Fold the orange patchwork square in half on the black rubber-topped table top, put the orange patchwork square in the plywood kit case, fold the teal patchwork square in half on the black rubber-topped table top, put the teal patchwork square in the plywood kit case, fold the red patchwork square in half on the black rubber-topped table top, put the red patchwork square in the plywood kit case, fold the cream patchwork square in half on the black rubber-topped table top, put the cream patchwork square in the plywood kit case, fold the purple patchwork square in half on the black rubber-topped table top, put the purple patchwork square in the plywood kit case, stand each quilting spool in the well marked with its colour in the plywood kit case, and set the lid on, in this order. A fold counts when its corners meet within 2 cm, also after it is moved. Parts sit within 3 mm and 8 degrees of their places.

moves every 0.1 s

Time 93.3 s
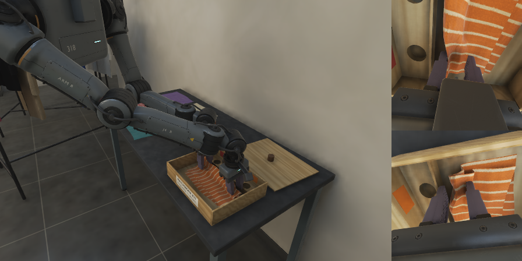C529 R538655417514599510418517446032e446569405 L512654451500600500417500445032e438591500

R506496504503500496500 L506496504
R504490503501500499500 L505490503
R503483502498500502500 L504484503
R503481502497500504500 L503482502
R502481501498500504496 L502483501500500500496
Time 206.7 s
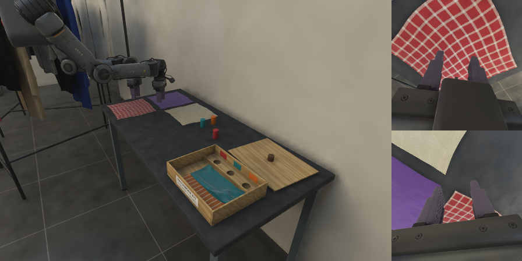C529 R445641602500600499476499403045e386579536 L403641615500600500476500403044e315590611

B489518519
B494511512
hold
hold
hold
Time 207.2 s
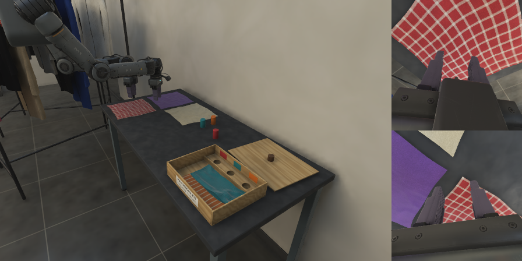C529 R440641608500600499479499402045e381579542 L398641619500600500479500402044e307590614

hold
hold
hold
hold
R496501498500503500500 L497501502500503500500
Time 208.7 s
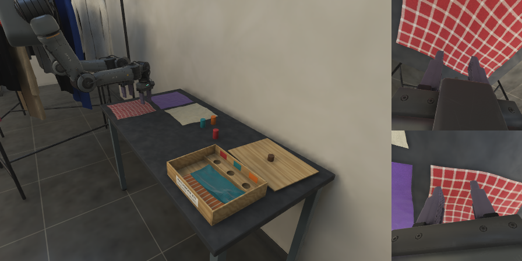C529 R422645600500600500439500421045e365589532 L387645629500600500438500421044e299592615

R480504493500514500500 L492504508500513500503
R480504493500513500500 L492504508500512500500
R480504494500512500500 L493504508500512500500
R482504495500511500500 L494504507500511500500
R483503496500510500500 L495503505500510500503
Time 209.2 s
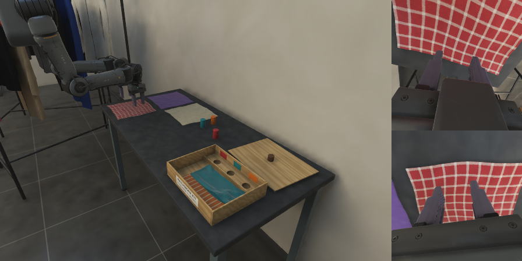C529 R411647597500600500422500438045e357592525 L383647633500600500422500438047e296593614

R485503497500509500500 L496502504500509500500
R488503497500507501500 L496502504500507500500
R494501498 L498501503500504500500
R498500500500501500500
R500500500
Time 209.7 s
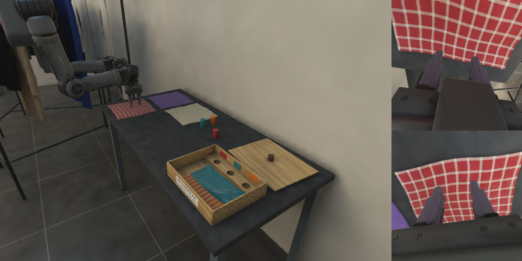C529 R407648596500600500417500445045e354593522 L382648634500600500417500445047e295593614

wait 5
R501500500
hold
R501500500
hold
hold
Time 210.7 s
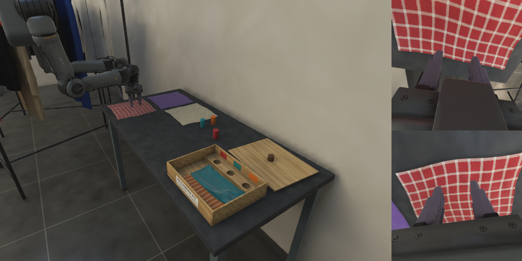C529 R408648596500600500417500445045e355593522 L382648634500600500417500445047e295593614

R500505500 L500505500
R500510500 L500510500
R500513499 L500513500
R500514500 L500515500
R500516500 L500516500
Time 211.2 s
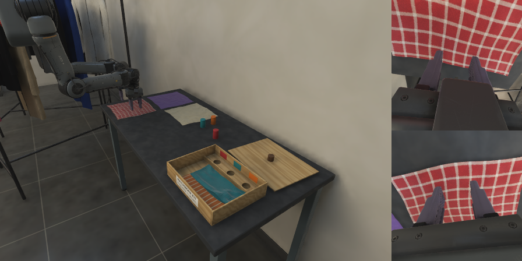C529 R408653596500600500417500445045e355593522 L382653634500600500417500445047e295593616

R500515500 L500515500
R499513500 L500513500
R499511500 L500511500
R500509500 L500508501
R501506500 L500506501
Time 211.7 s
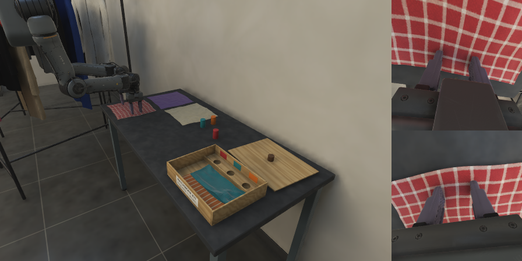C529 R407660596500600500417500445045e356593522 L382660634500600500417500445047e295593618

R501505500 L500505500
R500504500 L500505500
R499503500
L499503500500500500497
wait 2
L500502500500500500509
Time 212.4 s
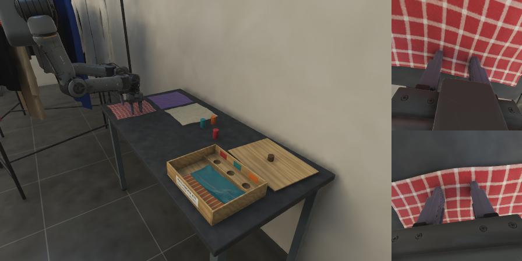C529 R408661596500600500417500445045e356593522 L382661634500600500417500445046e295593619

hold
L499503499
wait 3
R499503500500500500490 L499502499500500500490
R499503500500500500490 L499502499500500500490
R499503500500500500490 L499502499499500500490
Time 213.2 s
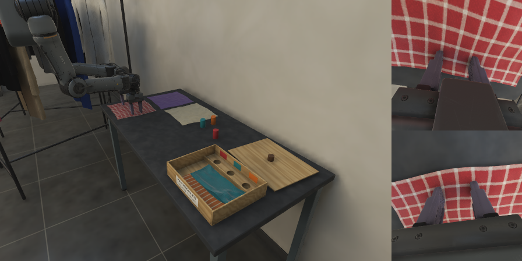C529 R408661596500600500417500445045e356593522 L383661634500600500417500445044e295593619

hold
L499502499500500500500
L498502499
R499503499
R499503499500500500490 L498502499500500500490
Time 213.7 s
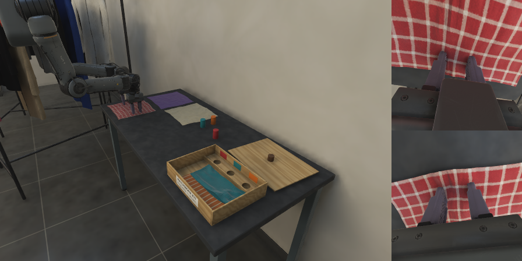C529 R408661596500600500417500445029e357593522 L383661634500600500417500445035e295593619

R499503499500500500490 L498503499500500500490
L498503500500500500490
hold
hold
hold
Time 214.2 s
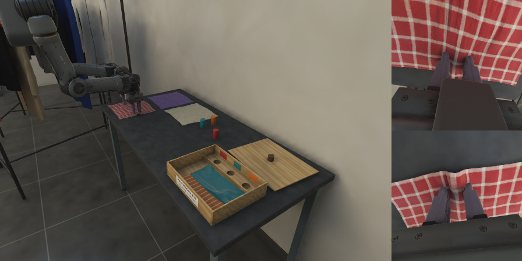C529 R408661596500600500417500445026e357593522 L382661634500600500417500445026e295593619

R499503499500500500490 L499502500500500500490
R499503499500500500490 L499502500500500500490
hold
R499503500500500500491 L499502500500500500492
hold
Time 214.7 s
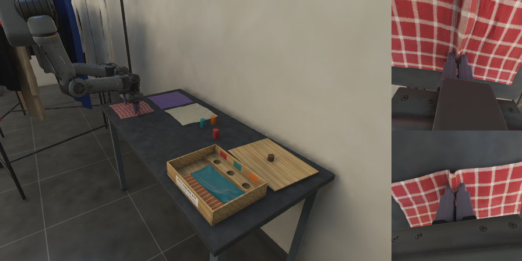C529 R408661596500600500416500445008e356593522 L382661634500600500417500445007e295593619

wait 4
R500500500500500500505 L500500500500500500505
hold
R500500500500500500503 L500500500500500500503
hold
hold
hold
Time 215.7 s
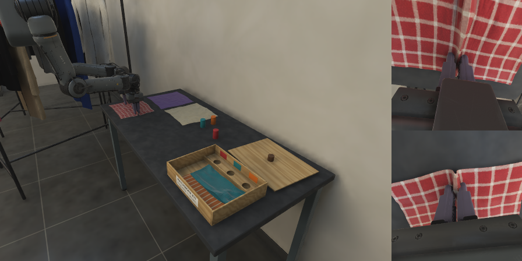C529 R408661596500600500416500445010e357593522 L382661634500600500417500445010e295593619

R500500500500500500497 L500501500500500500497
R500500500500500500495 L500501500500500500495
hold
L499500500
hold
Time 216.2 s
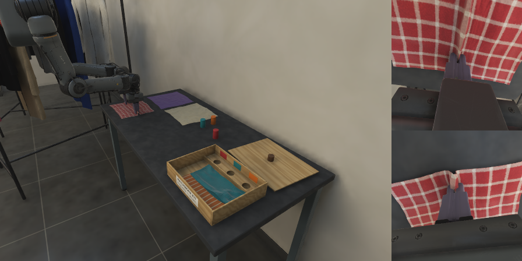C529 R408661596500600500416500445002e357593522 L382661634500600500417500445002e295593619

hold
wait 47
R499497500 L500497500
R499494500 L500494499
R499493500 L499492499
R499492500500499500500 L499491499
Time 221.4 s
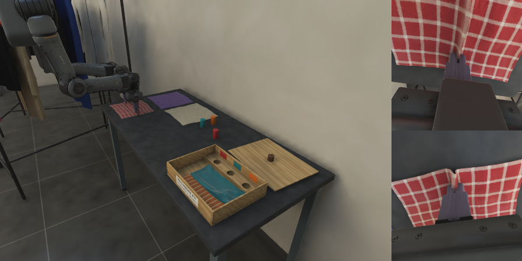C529 R407659596500600500416500445002e356593522 L382659634500600500417500445002e294593618

R498487499 L498487498
R496483497 L496482497
R495481496 L495481497
R494480496 L494481497
R495480497 L495480497
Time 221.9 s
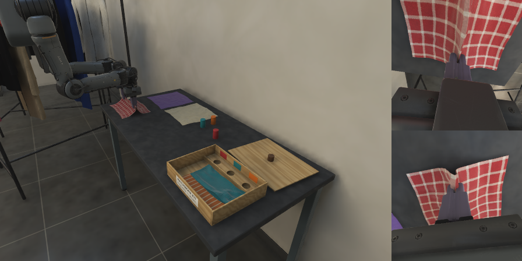C529 R405650595500600500417500444002e353593520 L380650633500600500417500445002e292594614

R495481497 L495480496
R493482495 L493482495
R490484493 L490484494
R488485493 L489485492
R488485493 L489485492
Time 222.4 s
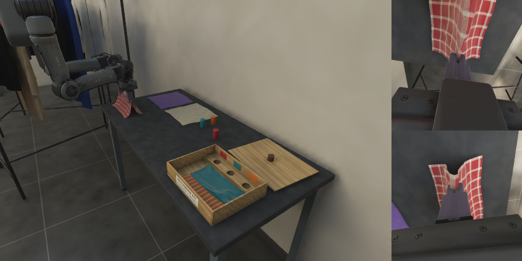C529 R400640592500600500417500444002e349594517 L375640630500600500417500445002e289594609

R490484493 L489484493
R490485493 L489485493
R491489494 L491489494
R492493494 L493493495
R493494495 L493494496
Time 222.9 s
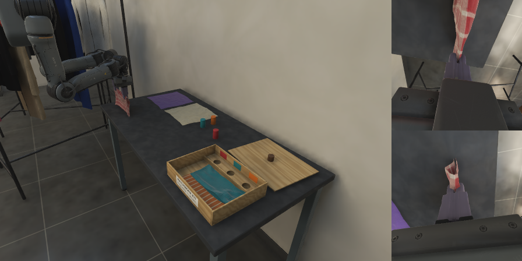C529 R396633588500600500417500444002e346594514 L370633626500600500417500445002e285594605

R493494496 L493494496
L496497497
L499499499
R501500500
hold
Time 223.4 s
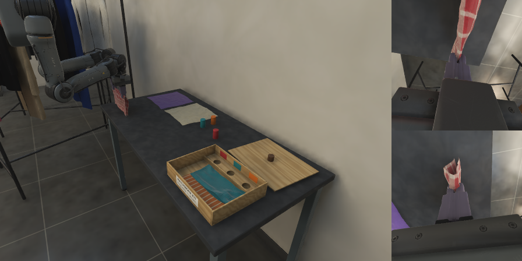C529 R394631587500600500417500444002e345594513 L368631625500600500417500445002e283594604

hold
hold
hold
hold
R500505500 L500505500
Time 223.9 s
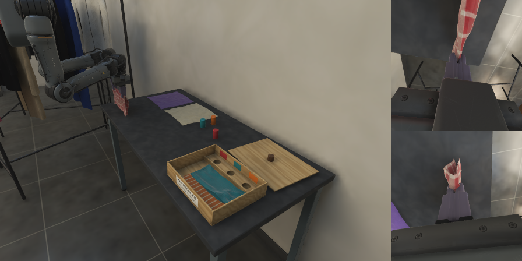C529 R393631587500600500417500444002e344594513 L368631625500600500417500445002e283594604

R501510501 L501511501
R504512502 L504512503
R507510505 L507510505
R509508506 L509508506
R510507507 L510508506
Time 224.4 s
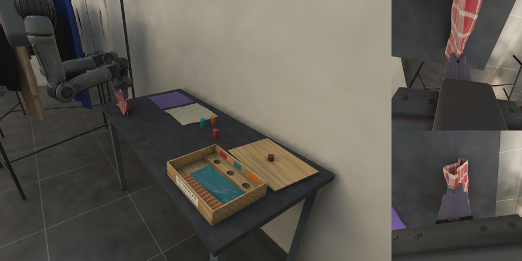C529 R396637589500600500417500444002e346594514 L371637627500600500417500445002e285594607

R510508507 L510507506
R511508507 L511507507
R512509508 L512510508
R513511509 L514512509
R514513509 L514512510
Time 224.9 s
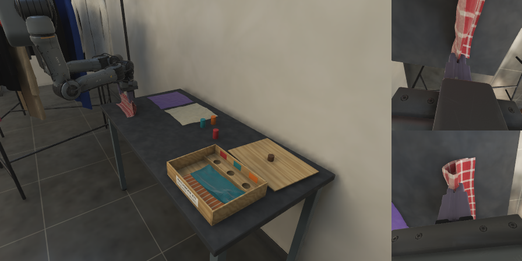C529 R402642593500600500417500444002e351594519 L377642631500600500417500445002e291594611

R514513509 L514512509
R514514509 L514514509
R513515509 L513515508
R513515508 L512515508
R512515507 L512515508
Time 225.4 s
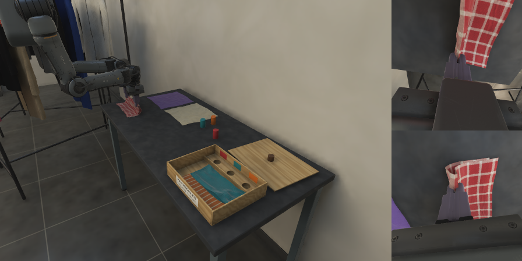C529 R410650598500600500417500444002e357592525 L385650636500600500417500445002e297593616

R510513506 L510514507
R507511505 L507511505
R505510504 L505510504
R505510504 L505510504
R505508503 L505509503
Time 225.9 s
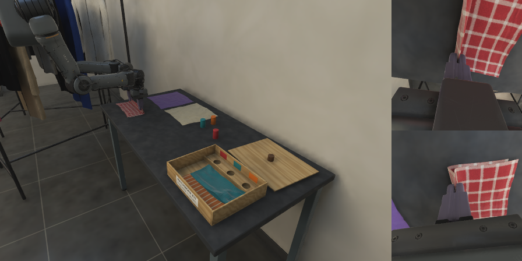C529 R414657601500600500417500444002e361591528 L389657639500600500417500445002e302591620

R503507502 L504507502
R502506501 L501506501
R501506501 L501506500
hold
hold
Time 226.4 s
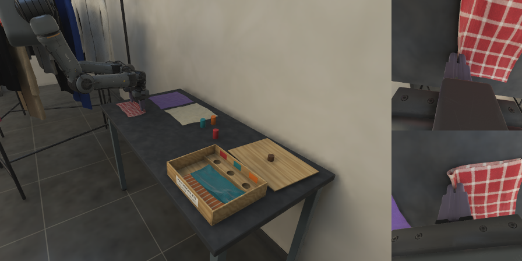C529 R416659602501600500417501444002e363590529 L391659640500600501417500445002e303591622

hold
hold
R498503497500500501514 L499498500499500500514
R497502497500500501526 L499497499499500500526
R497501498 L500498499500500500500
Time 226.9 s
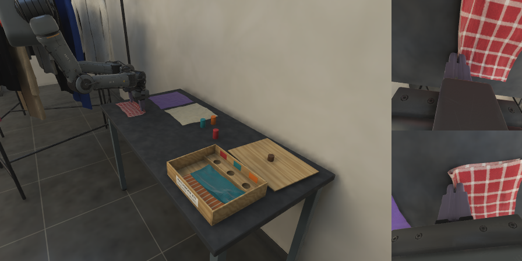C529 R416658602501600501417501444002e363590529 L390659639500600500417500445002e303591621

R498500498499500501532 L500498500500500500532
R500496499 L500495501
R500492500500501500508 L500492500500500500523
R499489500 L499490499
R499488499500500500500 L498488499
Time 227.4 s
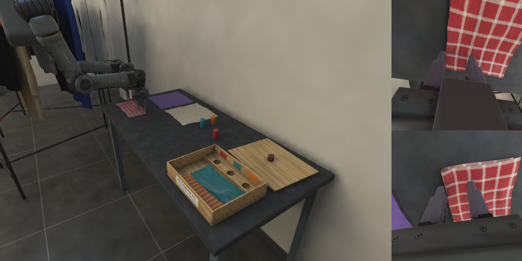C529 R415656601500600500416500445036e362590529 L390656639500600500417500445036e303591620

R499489499 L498489500
R499491499 L499491499
R499495500 L499495499
hold
R499500500
hold
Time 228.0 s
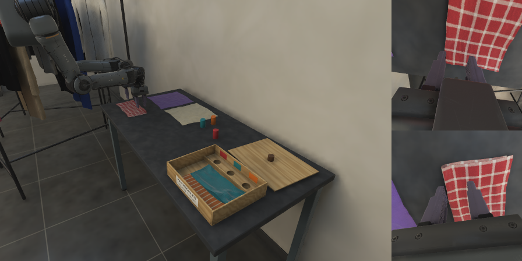C529 R415652601500600500417500445036e361591528 L389652639500600500417500445036e302591619

hold
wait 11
R501504500500500500504 L501504500500500500503
R501508501500500501509 L502508501500500501508
R501511501 L502510501
R502511502499500501512 L502511502499500501510
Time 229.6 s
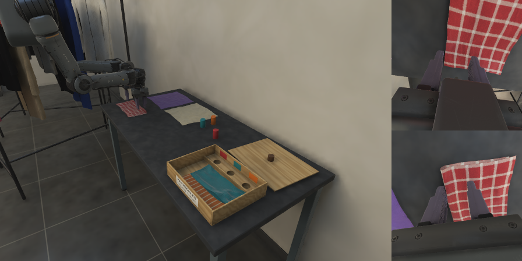C529 R415655601499600500417499445036e362590529 L390655639499600500417499445044e304591620

R501511501 L501512501
R501509502 L501510501
R500508500 L501508501
R500507499 L500507500
R501507500 L500507500
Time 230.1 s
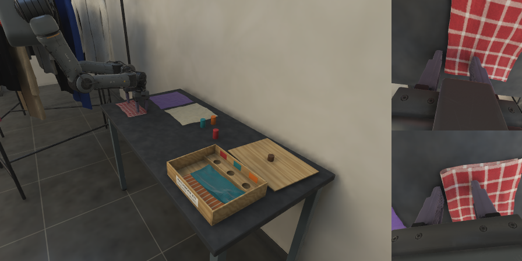C529 R415660602498600499417498445048e363590531 L391660640498600499417498445048e305590622

R501506500 L500506500
R500503500
R500502500 L499502500
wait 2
R499502499500500500490 L499502500500500500490
R498502499500500500481 L498502499500500500480
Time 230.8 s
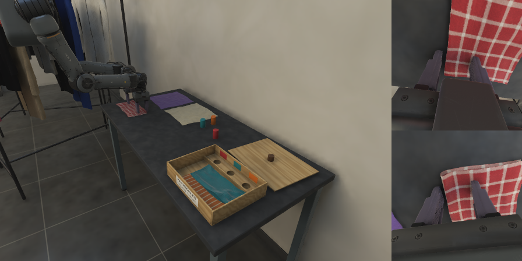C529 R416661602498600498417497445048e364589531 L391661640498600499417498445048e305590622

R497502498 L497502499
R496502498500500500471 L496502498500500500471
R497502498
R498502498501500500490 L498502499500500500490
R496502497500500500490 L497501499500500500490
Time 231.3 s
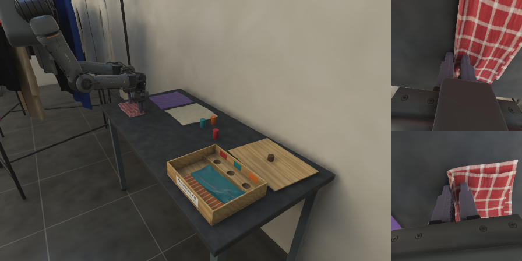C529 R415661601498600499417498445015e363590530 L390661639498600499417497445013e305590621

R495502496500500500493 L496501498500500500493
R496502496500500500494 L496501499500500500495
R496502495 L496501498
L497501499
hold
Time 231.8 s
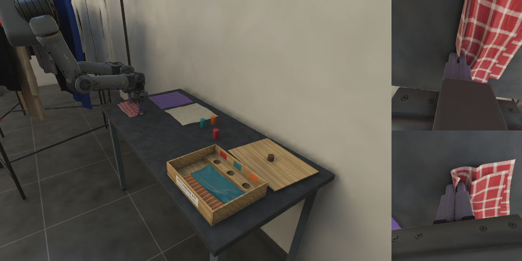C529 R413661601499600499417499444006e362591529 L389661638498600498417498445003e304591621

R499501497 L498500500
R498501497499500501490
hold
R499502497
hold
hold
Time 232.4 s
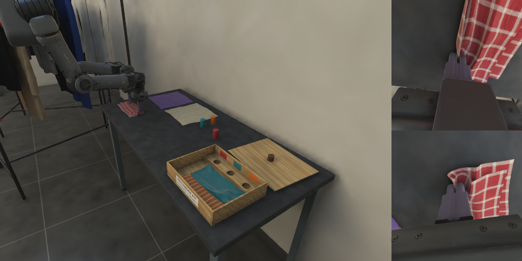C529 R413660601498600499417498444003e362590529 L389661638498600498417498445003e304591621

R499499498500501500500 L498497500501500500500
R499495498500501499500 L498493500501500499500
R500493498501500499500 L497492500501500499500
R501491499501500499500 L498491500501500499500
R499487499 L497487500
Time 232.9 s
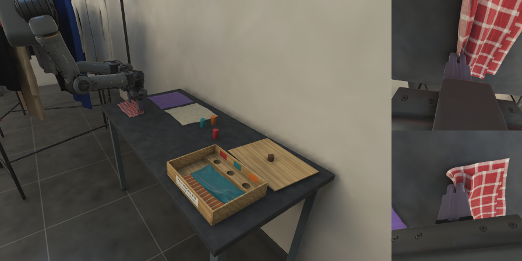C529 R413657600500600500417500445002e361591528 L388657638500600500417500445003e301591620

R497483497 L496484499
R495482496 L494483497
R495482496 L494482497
R495483496 L495482497
R495483496 L495482497
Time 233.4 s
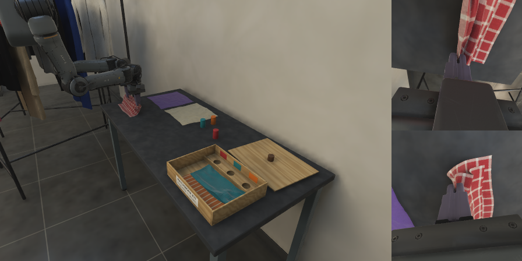C529 R410647599500600500417500445002e357592526 L386647636500600500417500445003e299592616

R495484495 L494484497
R494485495 L493486497
R494486495 L493487496
R494487496 L493487496
R494487495 L494487496
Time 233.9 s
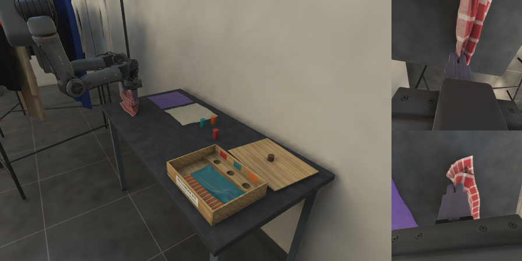C529 R407639596500600500417500445002e354593524 L382639634500600500417500445003e296593612

R494487495 L494487497
R496489497 L495489498
R498491498 L497492499
R499492499 L498492500
R500493499 L498493500
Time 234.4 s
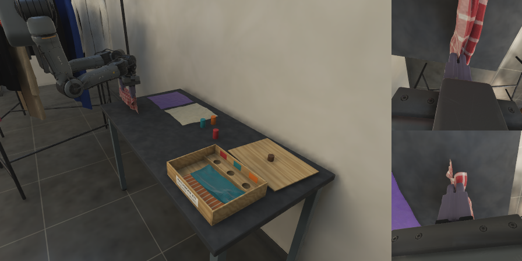C529 R405634595500600500417500445002e352593524 L380634633500600500417500445003e295593609

R500496499 L499496500
hold
hold
hold
R501500499
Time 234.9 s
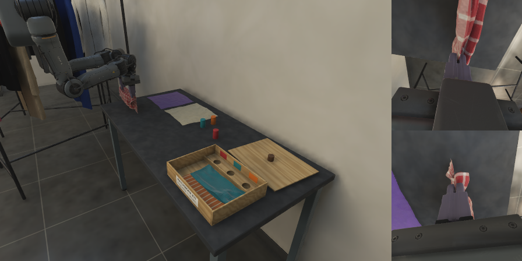C529 R405633595500600500417500445002e352593524 L380633633500600500417500445003e295593609

hold
hold
hold
hold
R507500504 L506500505
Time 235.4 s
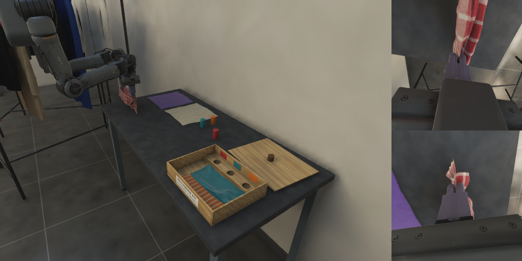C529 R405633595499600500417500445002e352593524 L380633633500600500417500445003e296593609

R514500508 L513500509
R518499511 L517499512
R517500510 L516500511
R514503509 L514503510
R512506507 L512506508
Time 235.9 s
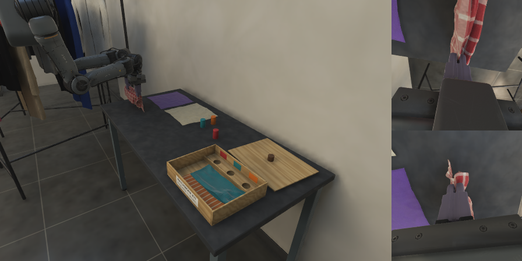C529 R413634601499600500417499445002e358591530 L389634638500600500417500445003e303591613

R506510503 L505510505
R499512499 L498513500
R494513495 L493514496
R493511494 L492511495
R493509494 L493509496
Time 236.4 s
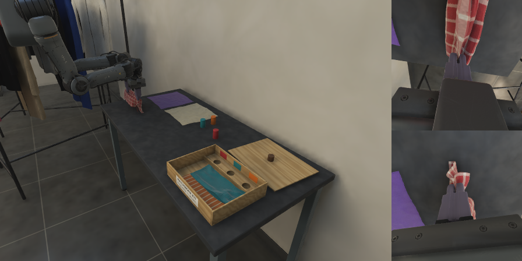C529 R412640600500600500417500445002e358591528 L387640637500600500417500445003e301592614

R493509494 L492509496
R490511492 L488511493
R487514490 L486514491
R485515489 L484516490
R485515489 L484515490
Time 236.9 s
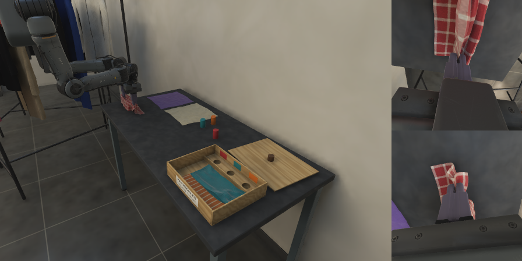C529 R406646596500600500417500445002e353593522 L381646633500600500417500445003e294593613

R484515489 L484514491
R484515488 L483515490
R484514488 L483515489
R484513489 L483514489
R486511489 L485511491
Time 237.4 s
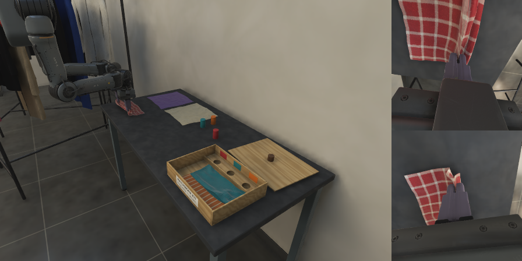C529 R396654589500600500417500445002e348594514 L371654627500600500417500445003e284594612

R487508491 L486508493
R488506492 L488507493
R489506491 L488506493
R490505492 L488505493
R491503493 L490503494
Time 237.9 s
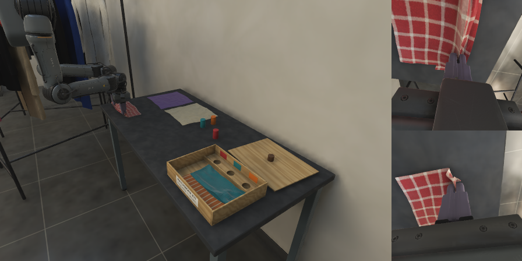C529 R390657585500600500417500445002e345595508 L365657623500600500417500445003e277594612

R495502496 L494502497
R499501498
hold
hold
R502489500 L501489501
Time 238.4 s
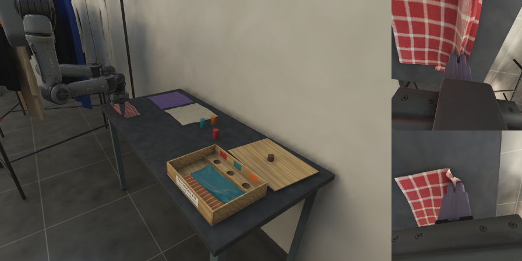C529 R389657584500600500417500445002e344594507 L364657622500600500417500445003e276594612

R503478501 L502478502
R504474501 L503474503
R504475501e502500502 L503475503
R504475502e503500502 L503475503
R504475502e503500505 L504476503
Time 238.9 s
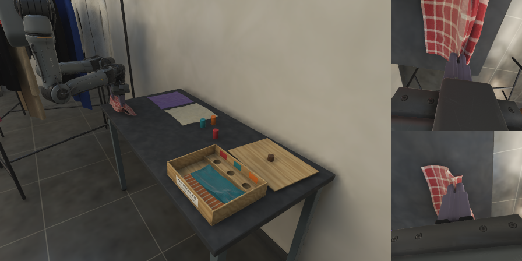C529 R391643586500600500417500445002e343594508 L366643623500600500417500445003e278594606

R504477502e502500506 L503477503
R504479501e502500505 L502479502
R503480501e502500505 L502481502
R502482501e502500505 L502482502
R502487501e502500504 L502487502
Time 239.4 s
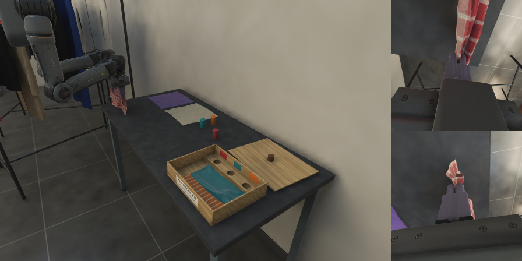C529 R392632586500600500417500445002e344594511 L367632624500600500417500445003e282594603

R503493501e502500503 L502494502
R504502502e503500503 L503502503
R506509504e504500503 L505509504
R510512506e506500505 L508513507
R513513508e508500507 L512513509
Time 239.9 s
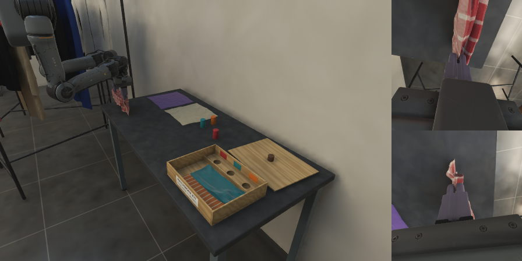C529 R395635589499600500417499445002e346594514 L370635626500600500417500445003e285594604

R514513509e509499508 L514512510
R514512508500500499500e509499508 L514512509
R514511508 L513512509
R514511508 L513512509
R514513509 L514513510
